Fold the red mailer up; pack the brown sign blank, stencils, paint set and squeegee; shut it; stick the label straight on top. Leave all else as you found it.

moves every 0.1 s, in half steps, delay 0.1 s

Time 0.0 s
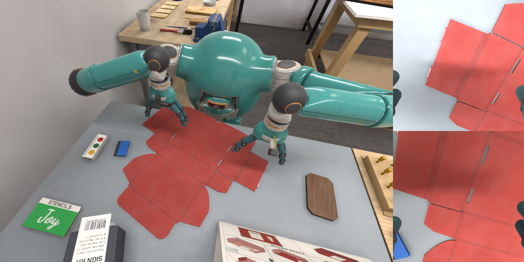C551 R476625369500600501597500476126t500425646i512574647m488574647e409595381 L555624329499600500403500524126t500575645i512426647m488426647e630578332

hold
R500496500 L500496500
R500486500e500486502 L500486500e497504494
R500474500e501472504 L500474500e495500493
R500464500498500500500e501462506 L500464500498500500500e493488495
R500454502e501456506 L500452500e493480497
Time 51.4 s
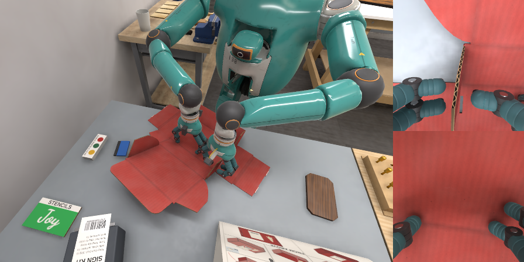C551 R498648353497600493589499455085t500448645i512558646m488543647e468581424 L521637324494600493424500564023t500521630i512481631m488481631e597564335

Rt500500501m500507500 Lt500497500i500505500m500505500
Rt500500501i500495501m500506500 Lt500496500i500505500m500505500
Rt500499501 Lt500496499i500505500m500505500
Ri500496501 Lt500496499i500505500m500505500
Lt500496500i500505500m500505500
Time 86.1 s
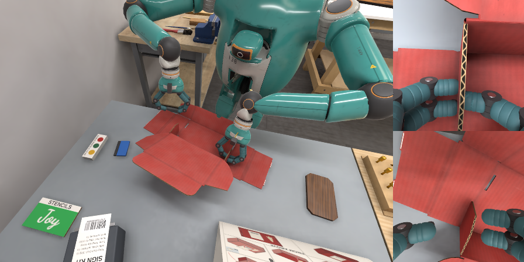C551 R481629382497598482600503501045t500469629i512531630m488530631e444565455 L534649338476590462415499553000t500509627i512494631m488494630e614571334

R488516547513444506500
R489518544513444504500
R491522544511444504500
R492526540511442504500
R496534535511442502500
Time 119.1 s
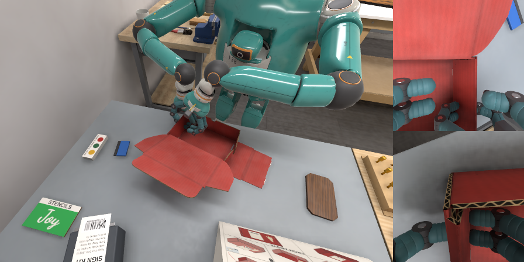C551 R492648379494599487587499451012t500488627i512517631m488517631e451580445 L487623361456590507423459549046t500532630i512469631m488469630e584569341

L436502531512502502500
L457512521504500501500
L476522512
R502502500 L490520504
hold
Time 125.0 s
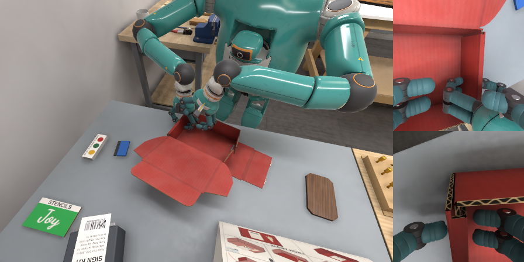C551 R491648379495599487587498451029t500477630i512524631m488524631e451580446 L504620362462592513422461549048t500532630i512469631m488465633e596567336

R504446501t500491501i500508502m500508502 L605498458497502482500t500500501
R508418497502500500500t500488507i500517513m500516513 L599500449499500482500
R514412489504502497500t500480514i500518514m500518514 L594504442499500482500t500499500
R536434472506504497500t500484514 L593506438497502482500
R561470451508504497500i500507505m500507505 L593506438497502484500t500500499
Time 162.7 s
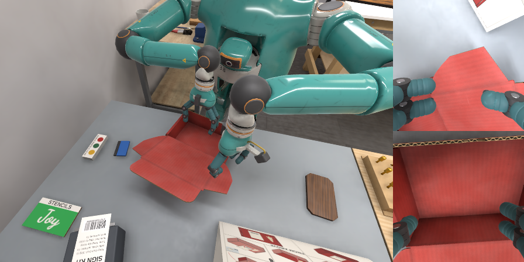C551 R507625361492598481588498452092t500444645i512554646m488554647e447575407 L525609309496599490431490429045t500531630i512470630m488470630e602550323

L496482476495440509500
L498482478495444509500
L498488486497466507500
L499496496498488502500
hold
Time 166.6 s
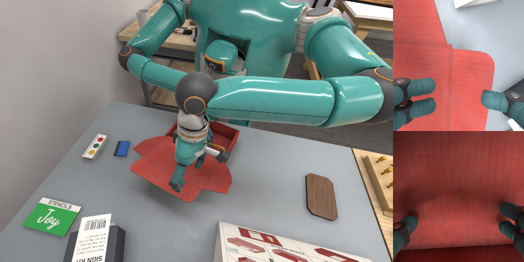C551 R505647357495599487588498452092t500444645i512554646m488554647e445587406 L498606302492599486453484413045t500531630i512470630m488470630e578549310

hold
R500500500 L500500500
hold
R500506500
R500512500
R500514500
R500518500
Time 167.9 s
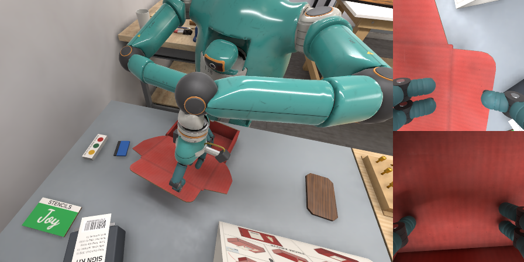C551 R505648357495599487588498452093t500443645i512553646m488554647e446588406 L498606302493599486453484413045t500531630i512470630m488470630e578549310

R498526502i500503502 L497500494
R498528500 L486514476508500497500
Rt500504501i500504501 L475528458515500491500
Ri500504501 L469536448517500491500
Rt500505501i500505501 L469536450515500491500
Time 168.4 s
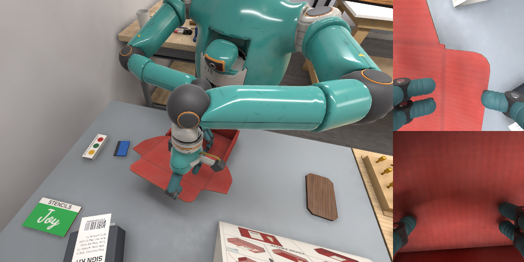C551 R505648357496599487588497452093t500443645i512553646m488554647e446588406 L496609298496600492452491413045t500531630i512470630m488470630e573551311

Rt500505502 L480538467517500491500
Rt500506502 L489538484519500491500
R498526500 L494542489518500489500
Ri500505501 L494544489518500489500
L500538498515500491500
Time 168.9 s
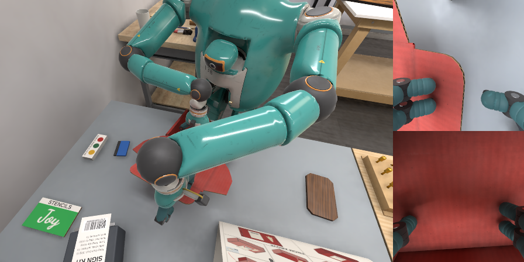C551 R505648357495599487588498452093t500444646i512553646m488554647e446588406 L491620291505599510452511413045t500531630i512470630m488470630e555558317

Rt500506501i500505501 L509520515504500497500
Ri500505501 L519508527494500503500
L523504531493500505500
L514500522483498509500
L506494509472498515500
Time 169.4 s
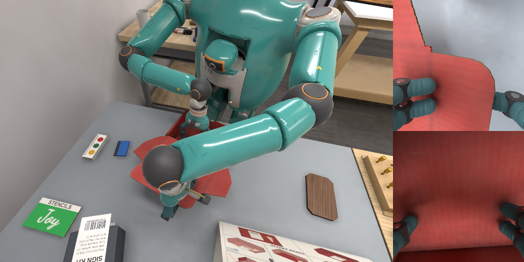C551 R505648357495599487588498452092t500444646i512554647m488554647e445588406 L495626297506599511452513413045t500531630i512470630m488470630e563561314

L503490504467500520500
L502490502465502520500
L502492502466500518500
L503494504468500517500t500502500
Rt500505500 L503496504468500517500t500499499i500502500m500501500
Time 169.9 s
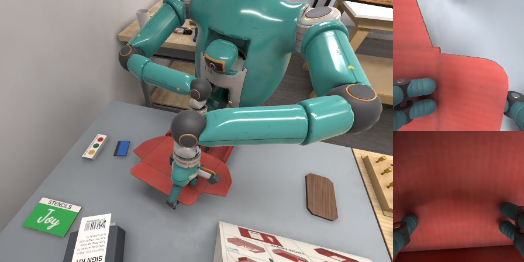C551 R505648357495599487588498452092t500445646i512554647m488554647e445588406 L495623297491598482453480414045t500532630i512470630m488470630e575557311

Ri500505500 L505496503468500517500t500496499i500503500m500503500
L505496505470500517500t500494498i500504500m500503500
L505498505472500515500i500503500
L505498507472500515500t500496497
Rt500505501 L506498509470500515500t500497498i500499501m500499501
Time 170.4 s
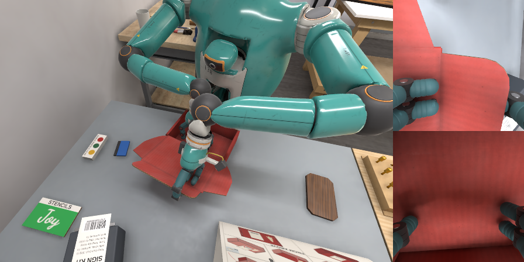C551 R505648357496599487588498452092t500445645i512554647m488554647e445588406 L496621299476586456459450424042t500532631i512473629m488473629e582557309

L508502513466500516500i500498501
L511502518464500518500t500498499i500497501m500497501
L512500524484498513500t500499499i500496501
L511498529509494507500t500500499m500495502
L509494529520490501500t500497499i500500502m500500502
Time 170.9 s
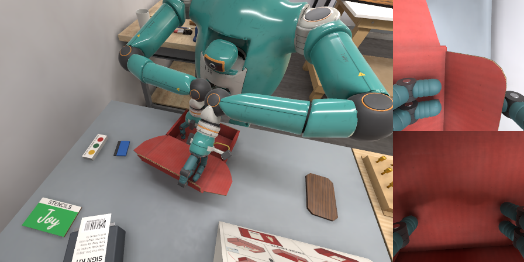C551 R505648357496599487588498452092t500445645i512554646m488554647e445588406 L498619303465569437468428438040t500531630i512475629m488475629e585561309

Rt500505502 L509496531524490498500i500502501e498488500
L502502524531488501500t500494498m500503500e500490500
L497512517535484502500
R500528500 L494518513539484502500t500497498i500495500m500495500
L494520513539484502500m500495500
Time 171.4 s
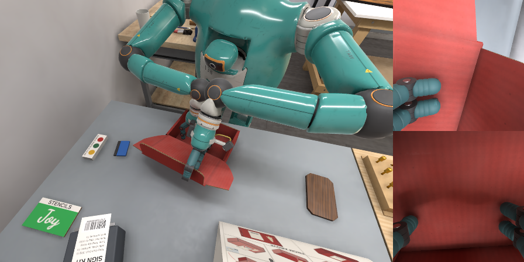C551 R505648357495599487588498452092t500445646i512554646m488554647e446587406 L499618309470584455480448417043t500535630i512475630m488475630e586559309

Rt500505501 L494520515539484502500t500495498
L494520515541484501500t500492498
L493522517541484503500t500489498
L493522517539484504500t500488498
L491524518537480506500t500486497
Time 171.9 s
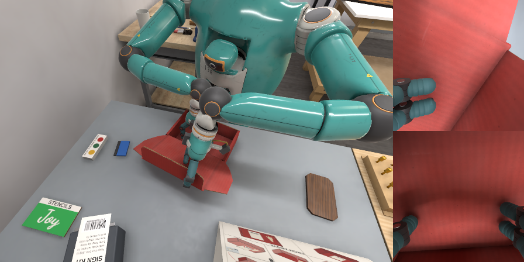C551 R505648357495599488588498452092t500445646i512554646m488554647e446587406 L497622312472594482495480402052t500539630i512470631m488470631e588563309

L489528518538474510500t500485497
Rt500505500 L487532520538472512500t500483495
L488534522539470514500t500481495
L490530512537468514500t500487495
L491530508535470512500t500493497
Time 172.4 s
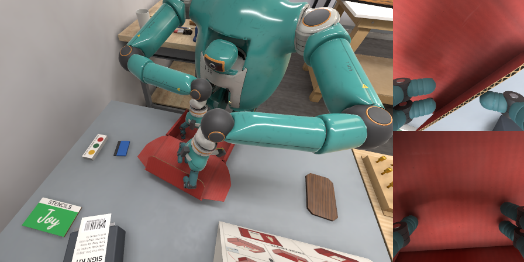C551 R505648357495599487588498453092t500445645i512555646m488554647e446588406 L494627315464593504518511402041t500528628i512470631m488470631e590570310

R500526500 L492540512529468513500t500497499
L495552521521464517500t500501501
R500528500i500504501 L502550524512472512500t500503502
Rt500504501 L510540523t500504502
L507526515t500505502
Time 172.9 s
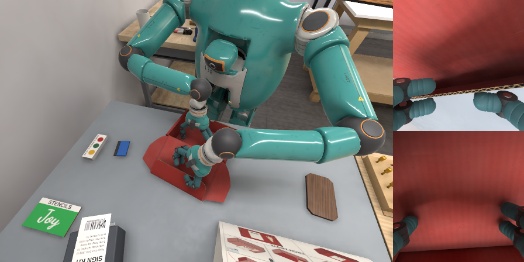C551 R505648357495599487588498453092t500445645i512555646m488554647e445588406 L493638320449586511542535416038t500524627i512470631m488470631e597582314

L505514505t500506502
L501492496499510496500t500506502e493484493
Rt500504502 L502474488494520491500t500506502
Ri500504501 L502462486492526489500t500505502
L504458487492526487500
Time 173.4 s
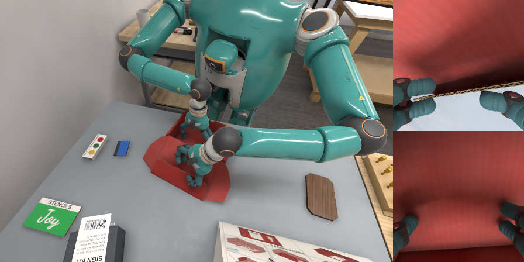C551 R505648357495599487588498453092t500445645i512554647m488554647e446588406 L494636321454588513535531411045t500531629i512470631m488470631e595577312

L508456488482528487500
L511456494469532487500
L513454496463534486500
L513452496463534484500
L516446497463534484500t500499500
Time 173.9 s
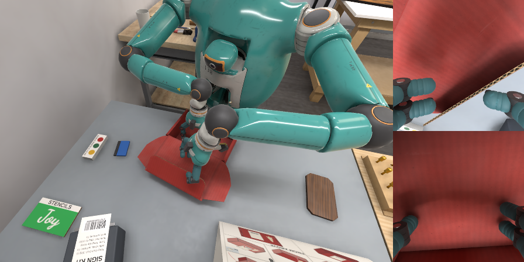C551 R505648357495599487588498453092t500445646i512554647m488554647e446588406 L497624319467594503512507401047t500534630i512470631m488470631e591567310

L518436499463534486500
Rt500504500 L520432499463534486500t500498500
Rt500503500 L520432501465532486500
L514454500476522490500
hold
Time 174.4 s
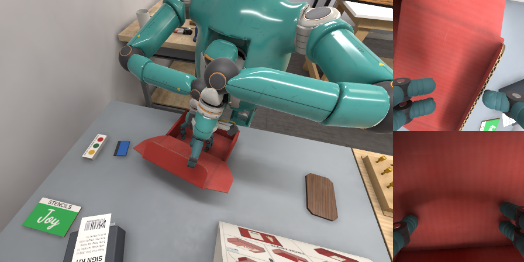C551 R505648357495599487588498453092t500445645i512554647m488554647e445588406 L503605319477594476477470407046t500532630i512470631m488470631e588551309

L499502496t500500499
hold
Lt500500499
Ri500504500 L498502498500500500500
Rt500503501 L500502498
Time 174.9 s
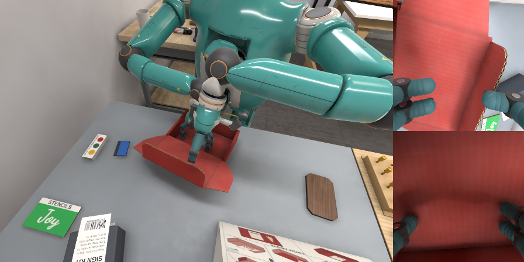C551 R505648357496599487588498453092t500445645i512554647m488554647e445588406 L503604318478594475475469408046t500532629i512470631m488470631e587551309

L512498508493508497500e502486502
L528492520485518492500
L529490515484532487500
L524498500487546482500
Ri500504501 L520502488488556480500
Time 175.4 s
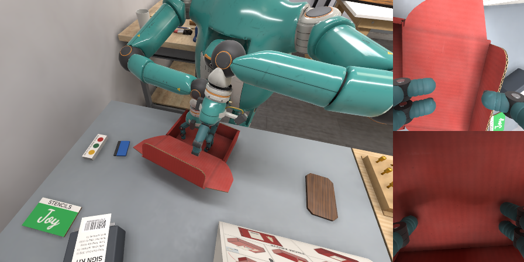C551 R505648357495599487588498453093t500445645i512554646m488554647e446588406 L508603322479593469461463416045t500532629i512470631m488470631e589548309

L520502487488558478500
R498530500 L520502487488558478500
L518502487488558480500
L520502487488558480500
L520502487488558480500e521482503
